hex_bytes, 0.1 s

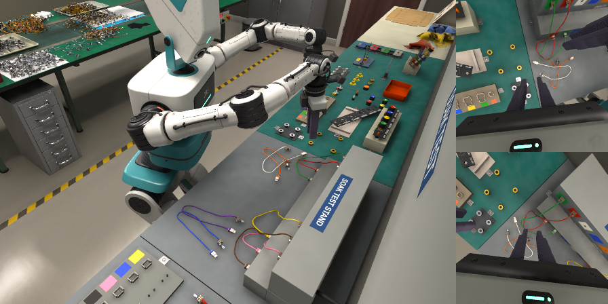R 314 645 873, 14 99 1, 4 0 -100, 24. L 326 633 1038, 0 96 -27, -64 -20 -74, 28. Base. Camera 820, 1 65 76, 100 -2 0

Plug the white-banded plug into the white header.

800800800800800800CFE800800800800800800C80800800869
